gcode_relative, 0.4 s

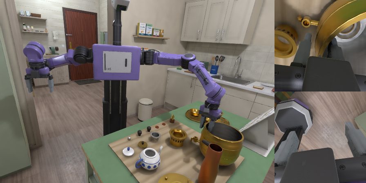R 320 -430 285, 0 0 -100, 0 -100 0, 94. L 571 462 147, 0 0 -100, 89 45 0, 35. Base. Camera 1160 -67 578, -92 20 -34, 19 98 6

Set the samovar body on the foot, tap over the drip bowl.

T2 G91 G1 X-0.1 Y0.2 Z-6.2
